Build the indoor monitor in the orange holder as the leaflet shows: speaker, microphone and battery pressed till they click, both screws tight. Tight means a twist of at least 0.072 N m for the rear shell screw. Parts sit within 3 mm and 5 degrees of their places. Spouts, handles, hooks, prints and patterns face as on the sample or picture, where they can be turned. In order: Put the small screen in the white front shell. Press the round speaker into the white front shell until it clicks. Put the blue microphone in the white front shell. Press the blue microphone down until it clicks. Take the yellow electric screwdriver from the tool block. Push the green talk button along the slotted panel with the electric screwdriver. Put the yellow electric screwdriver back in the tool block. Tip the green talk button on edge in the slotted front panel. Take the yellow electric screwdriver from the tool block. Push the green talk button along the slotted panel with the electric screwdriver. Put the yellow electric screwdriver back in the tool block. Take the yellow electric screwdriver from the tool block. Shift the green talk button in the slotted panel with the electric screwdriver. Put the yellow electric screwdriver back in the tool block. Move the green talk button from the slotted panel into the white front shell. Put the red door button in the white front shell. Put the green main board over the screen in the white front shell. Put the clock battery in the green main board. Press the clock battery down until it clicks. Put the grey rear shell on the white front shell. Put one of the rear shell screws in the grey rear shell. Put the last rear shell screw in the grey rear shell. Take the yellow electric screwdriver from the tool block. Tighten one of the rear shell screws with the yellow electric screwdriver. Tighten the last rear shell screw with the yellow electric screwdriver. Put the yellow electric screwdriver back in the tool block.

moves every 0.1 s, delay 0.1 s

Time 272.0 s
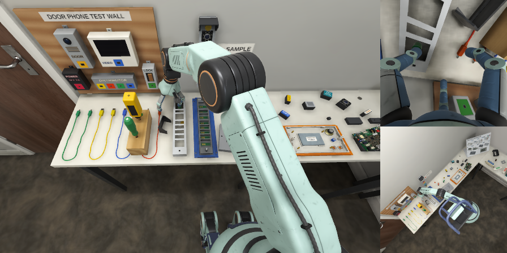C558 R473659381482598500402482509095t500444647i548528647m452528647e518558311

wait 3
R499500500
R499499500
hold
R501498501t500499500
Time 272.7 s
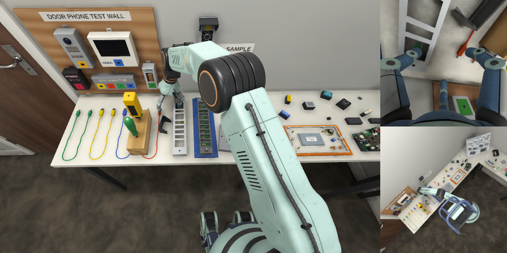C558 R473659381481598500402482509095t500444647i548528647m452528647e518558311

R501496501
R500494500
R500489499
R500486499
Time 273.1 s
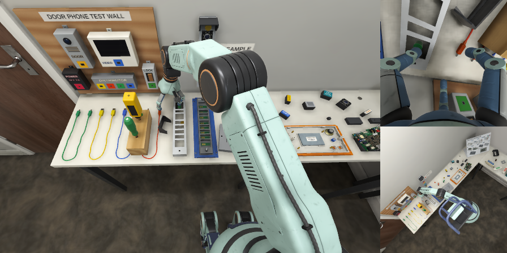C558 R473656381481598500402481509095t500444647i548528647m452528647e518556310

R500491500
hold
hold
R500500500
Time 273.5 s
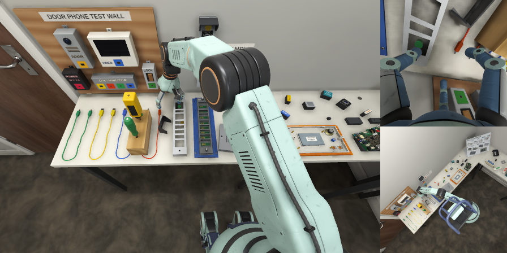C558 R473653381481598500402481509095t500444647i548528647m452528647e519555310

R500498500
R500495500499501500500
R500491500499503500500
R502489500499509500500
R503489499498514500500t500506500i496498500m504497500
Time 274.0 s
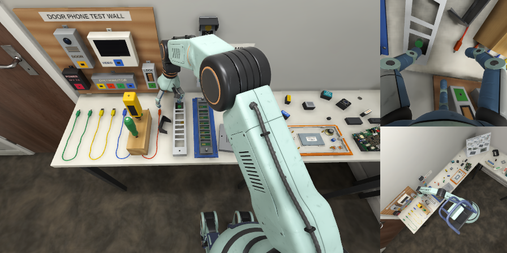C559 R473651381481598499403481513095t500444647i548528647m452528647e519553309

R504492499498517501500t500510500
R504496499498518501500i496498500m504498500
R504499499498518500500t500504500i496498500m505498500
R503499500498518500500t500502500i496498500m505498500
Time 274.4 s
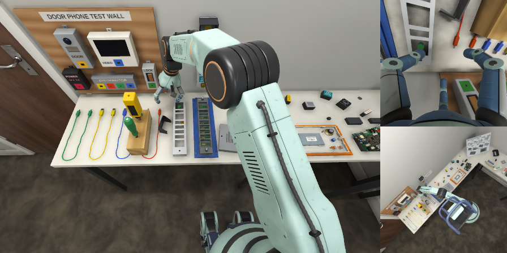C558 R474648381481598501409482538083t500453647i544526647m455526647e520550308

R503500499497518501500i499499500m501500500
R504500499497518501500t500507499i493496499m506496499
R504500499498517501500t500501500i499499500m501499500
R504500499498517501500t500499500i499499500m501499500
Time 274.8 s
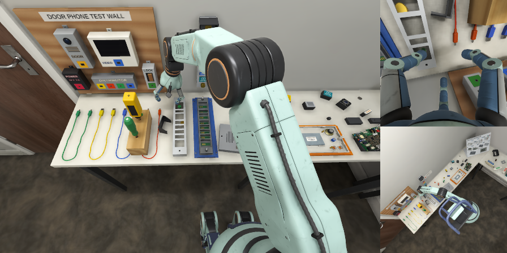C558 R476648380481598503421483559076t500455647i541524647m459524646e521549307

R503500499498518501500
R503500499498518501500
R504500499497518501500t500499500
R504500499497518501500
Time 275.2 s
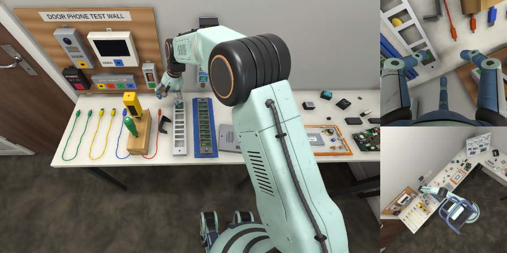C558 R478648380480598506443484580075t500455647i539523647m460523646e522546306

R503500499498517501500
R503500500498517501500
R504500499498518502500
R504500499498518502500
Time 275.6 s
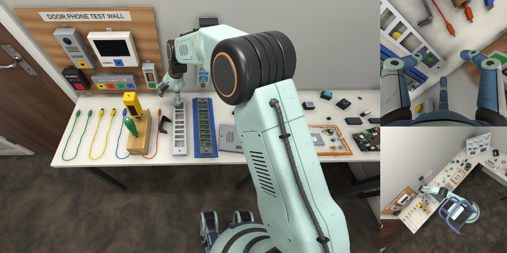C558 R479648380481598507466486593075t500454647i539523647m460523646e523545305

R504500499497518502500
R504501499497517502500
R504500500498518502500
R504499500498518501500
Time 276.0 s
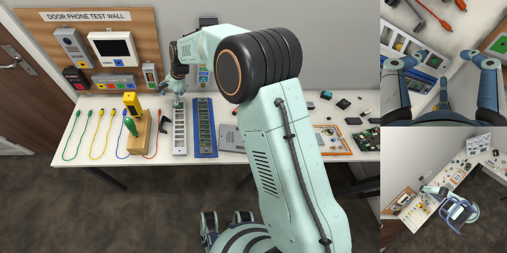C558 R481648379480598509494489599075t500454647i539523647m460523646e524543304

R504500499497517501500
R503500499498517502500
R503500499498518503500
R504500499498518503500
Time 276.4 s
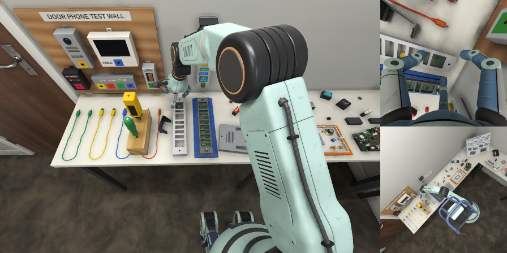C559 R482648379480597512521493598075t500454647i539523647m460523646e525541303

R504500499498517502500
R504500499497517502500
R503500499497518503500
R503500500498518503500
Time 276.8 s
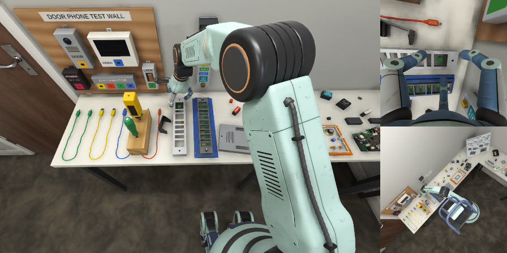C558 R484648379480597513546498589075t500454647i539523647m460523646e526540303

R503500500498517502500
R504500499497517502500
R504500499497517503500
R504500499498517503500
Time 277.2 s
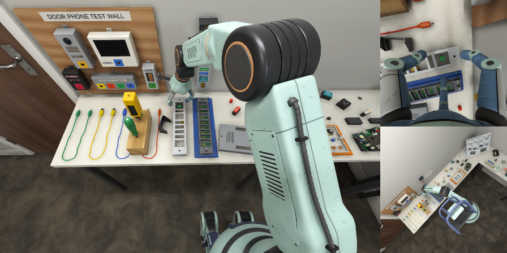C558 R486648378480597515568503573075t500454647i539523647m460523646e527539302

R504500499498518503500
R503501499498518503500
R503502499498518503500
R504505499497517504500
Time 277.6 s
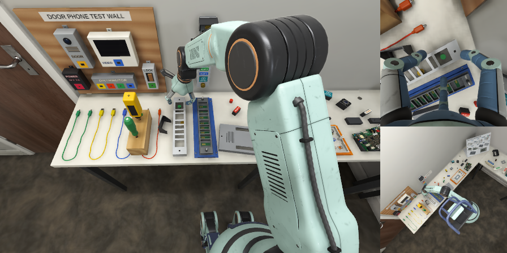C558 R487648378480596517585508552075t500454647i539523647m460523646e528538301

R504511499498516504500
R503516500498514503500
R502516500499509501500
R501513500
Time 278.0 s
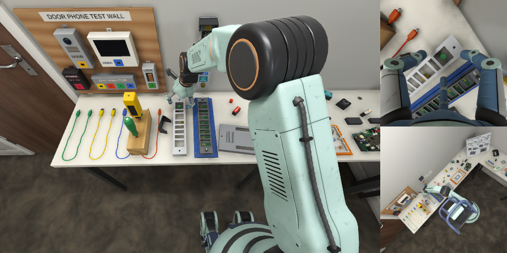C558 R489653378479596519594514531075t500454647i539523647m460523646e528539303

R500507500
R500502500
hold
hold
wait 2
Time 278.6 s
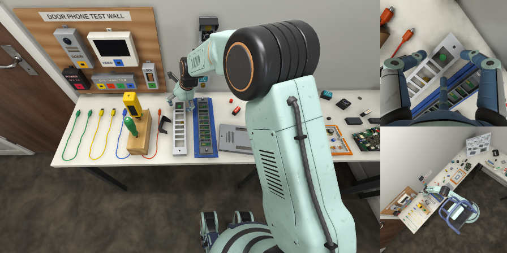C558 R489656378480596519594514530075t500454647i539523647m460523646e527540303

hold
R500502500t500497500i503502500m498501500
R501504500
R501507499t500498500m498501500
R500508499
R499508499
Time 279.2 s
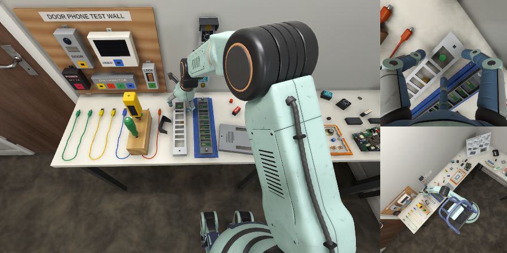C558 R489657378480596519594514530080t500452647i542524647m459524646e527541304

R498507499
R499504499499500500500
R500501500
hold
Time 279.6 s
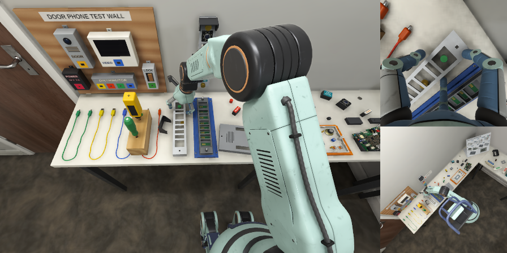C558 R488660377480596519594514530080t500452647i542524647m459524646e527543305

Rt500506500i495497500m505497500
Rt500512500i490494500m510494500
Rt500512500i490494500m510494500
Rt500512500i489494500m499500500
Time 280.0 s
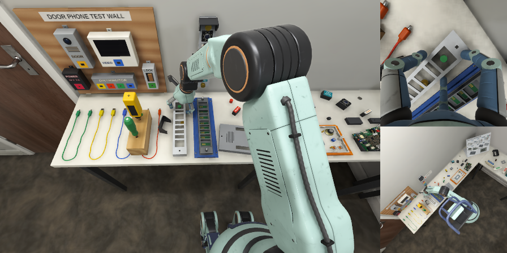C558 R489660377480596518594514530067t500460647i536521647m463521647e527543305

Rt500512500i489494500m498501500
Rt500512500i489494500
Ri490494500
Rt500500499i498499499m505497499
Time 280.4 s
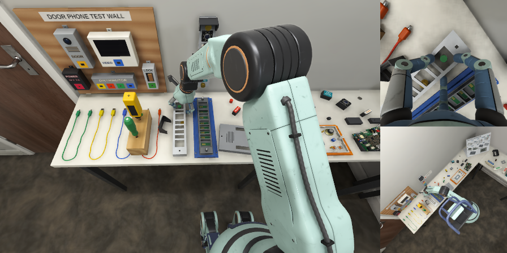C558 R489660377480596518594514530051t500473647i525515647m462522647e527543305

Rt500500498i498499497m509495498
hold
Rt500505499i496497499m510493499
Ri496498500m509494499
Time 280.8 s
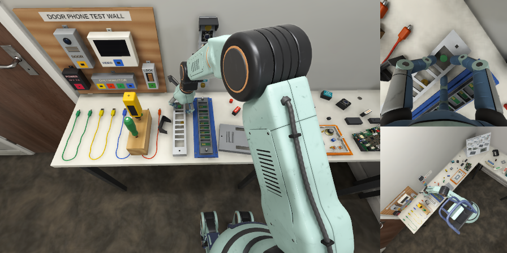C558 R489660377480596518594514530041t500477645i520511644m466521646e527543305

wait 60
Rt500502500i498499499m509493498
Rt500502499m510493497
Rt500504499i496498498m512492497
Ri497498499
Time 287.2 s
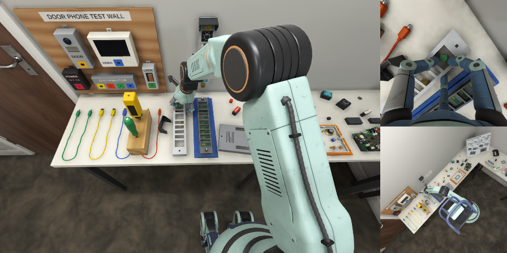C558 R489660377480596518594514530033t500481644i515509644m468520646e527543305

hold
hold
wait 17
R497499502
hold
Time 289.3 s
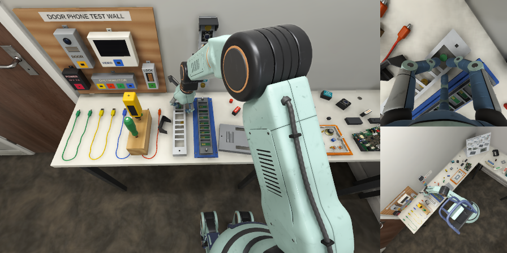C558 R489660377480596518594514530028t500484644i512507643m470520646e527543305

R497499502
R496500502
hold
R497499502
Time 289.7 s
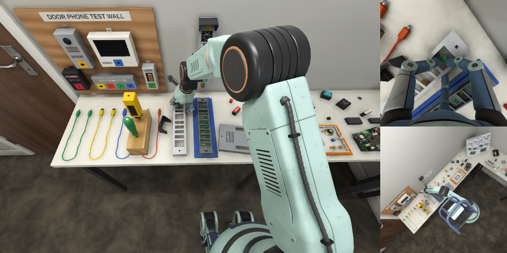C558 R488660378480596518594514530029t500484644i512507643m470522646e526543305

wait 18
Rt500499500i501500500m508491498
Rt500498501i502501501m506492499
Rt500498501i503502502m505493499
Rt500498501i503502502m504493499
Rt500498501i503502501
Rm504493499
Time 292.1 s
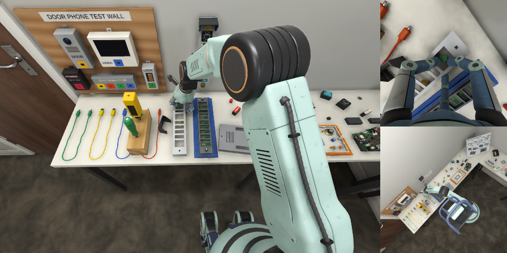C558 R488660378480596518594514530033t500482645i515509645m469522647e526543305

hold
Rt500499500i501501500m504493499
hold
Rt500499500
hold
Ri501500500m504494499
Ri501500501
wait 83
Rt500498500i501501500m503494499
Rt500491502i507504501m500496500
Rt500482502i515509501m496499500
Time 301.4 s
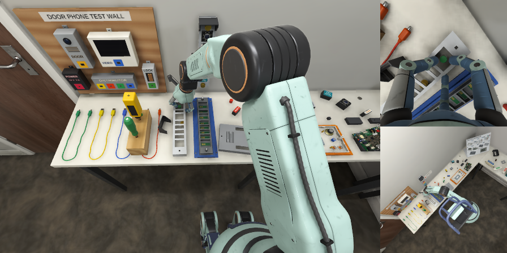C558 R488660378480596518594514530039t500478645i519511646m468523647e526543305

Rt500480501i518510501m494499500
hold
Rm495498500
Rt500497500m496497500
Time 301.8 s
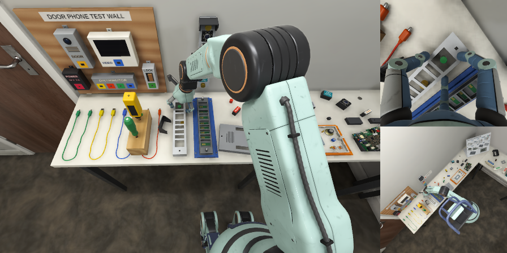C558 R488660378480596518594514530069t500458647i536521647m464524647e526543305

Rm496497500
R500501499501500501500t500497500i502502500m495498500
R500501498503500504500
R501500498505500506500m496498500
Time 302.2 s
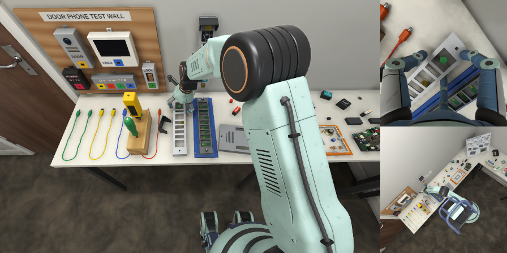C558 R488660378479596520594514531074t500455647i538522647m460523647e526543305

R502500497507500508500
R502501496508500509500
R502501497507501508500m499498500
R502501499504501505500
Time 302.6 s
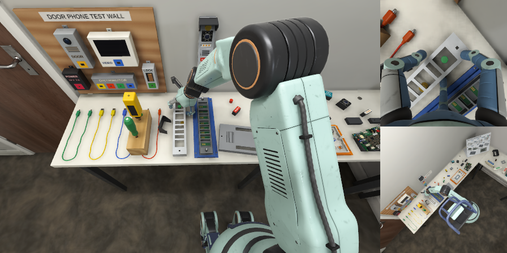C558 R489660377467589530592523533077t500454647i539523647m458523646e530539303

R501501500502500502500m500498500
Rm501498500
hold
Rt500510500i492495500m500501500
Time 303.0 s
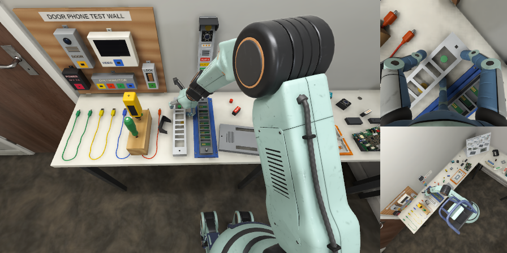C558 R489660377466588532591524533077t500454647i539523647m458522646e531539303

Rt500512500i490494500m501502500
Rt500513499i489493499
Rt500513499i489493499
Rt500513500i489494500
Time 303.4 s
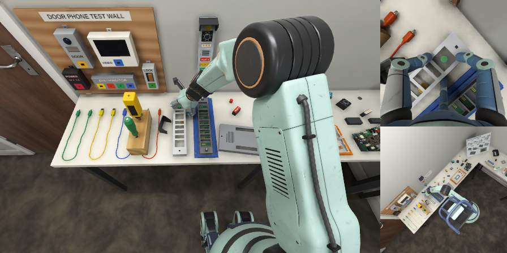C558 R489660377466588532591524533058t500469646i528516646m459524646e531539303

Rt500511500i490494500
Rt500504500i496497500m501499500
Rt500503498i496497498m509495499
Rt500504500i496498500m507496500
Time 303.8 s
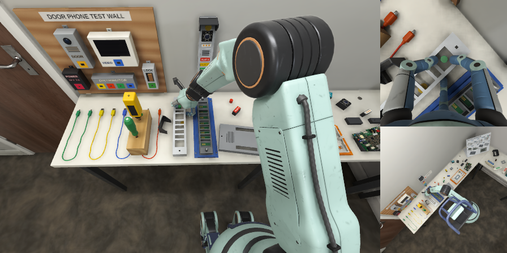C558 R489660377466588532591524533045t500479646i520511646m459524646e531539303

Rt500500501i499500500m501499500
Rt500502500i496498499m503497500
Rt500505497i493496496m508495498
Rt500507497i491495496m511493498
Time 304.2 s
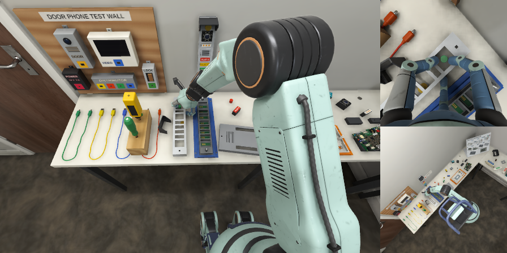C558 R489660377466588532591524533036t500482645i515508645m462523646e531539303

Rt500507498i492496497m512493498
Rt500504499i495497498m511493498
R499499501t500503499i497498499m510492498
Rt500503500i497498500m510492498
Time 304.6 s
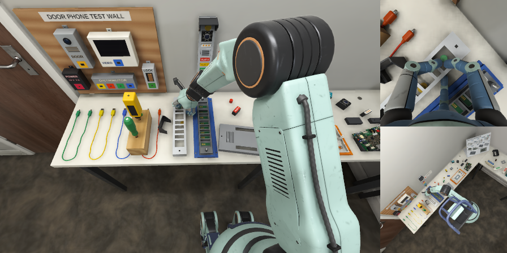C558 R489660376466588532591524533023t500489643i507504642m466522646e531539303

Rt500502500i498499500
Rt500502500i498499500m510492498
hold
hold
Ri499499499
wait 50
Rt500499500i501500500m506493498
Rt500498501i502501502m505494499
Rt500498501i503501502m504495499
Rt500498501i503501502m503495499
Rt500498501i503501501m502496499
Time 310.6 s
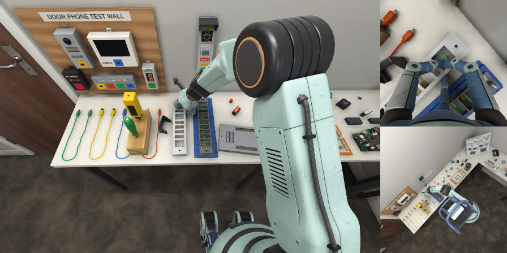C558 R489660376466588532591523533023t500489644i508505644m468522646e531539303

hold
Ri502501501
Rm502496500
Rt500499500
Ri501501500
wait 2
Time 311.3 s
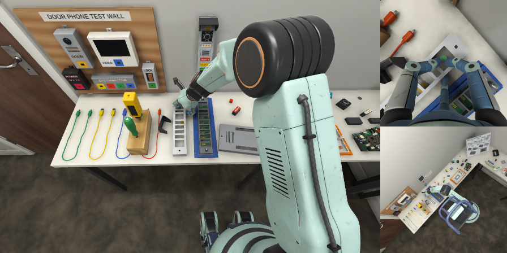C558 R489660377466588532591524533028t500487645i511506645m466523646e531539303

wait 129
Rt500494501i505503501m501497499
Rt500480502i517510502m497499500
Rt500471502i526515502m495500500
Rt500475501i523513501m494500501
hold
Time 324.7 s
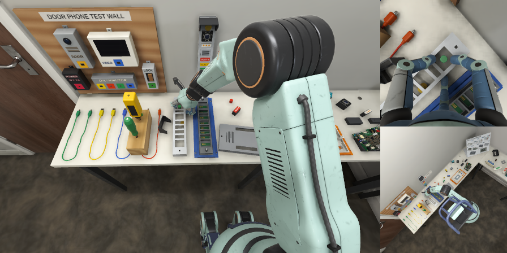C558 R489660377466588532591524533053t500468647i525515647m464523646e531539303

Rt500494499m495500500
Rm497499500
Rt500504500i496498500
Rt500512500i489494500m500499500
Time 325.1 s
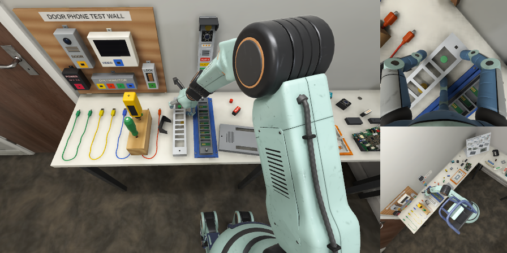C558 R489660377466588532591524533076t500454647i539523647m459523647e531539303

Rt500512500m501500500
Rt500513500i489494500
Rt500513500i489493500
Rt500513500i489493500
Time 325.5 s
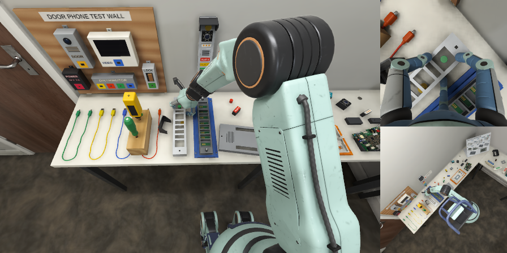C558 R489660377466588532591524533057t500469647i527516647m459524647e531539303

Rt500503499i496497498m506496499
Rt500505497i492496496m513492498
Rt500506497i491495496m516491497
hold
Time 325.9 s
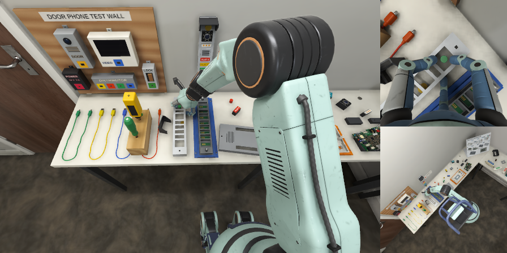C558 R489660377466588532591524533043t500477646i519511645m462522646e531539303

Rm511492498
Rt500502500m510492498
hold
Rt500501500m509492498
hold
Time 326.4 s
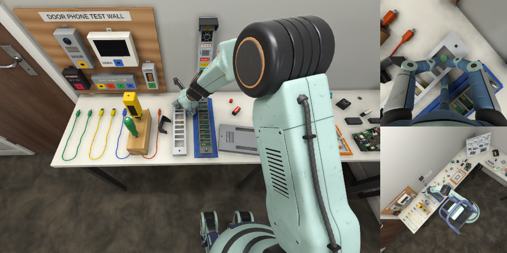C558 R489660376466588532591523533029t500484644i512507643m468522646e531539303

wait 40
Rm508492498
Rt500499501i501501501m506493499
Rt500498501i502501501
Rt500498501i503502501m505494499
Rt500498500m504494499
Ri502501501
Rt500499500
Ri501501501
Rm504495499
hold
